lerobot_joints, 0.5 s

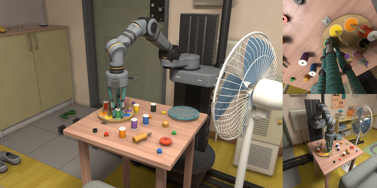R joints 27 -20 47 70 -21 74 -26, 654 -128 44, 0 0 -100, -3 -100 0, 26. Torso joints 627. Base. Camera 1534 492 550, -81 -46 -36, -49 87 0
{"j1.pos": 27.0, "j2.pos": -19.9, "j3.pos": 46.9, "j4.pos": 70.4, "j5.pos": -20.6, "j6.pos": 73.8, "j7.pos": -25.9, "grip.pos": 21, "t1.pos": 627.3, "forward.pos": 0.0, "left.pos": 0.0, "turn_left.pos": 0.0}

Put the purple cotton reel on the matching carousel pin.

{"j1.pos": 26.9, "j2.pos": -20.0, "j3.pos": 46.7, "j4.pos": 70.6, "j5.pos": -20.7, "j6.pos": 73.8, "j7.pos": -25.8, "grip.pos": 32, "t1.pos": 627.3, "forward.pos": 0.0, "left.pos": 0.0, "turn_left.pos": 0.0}
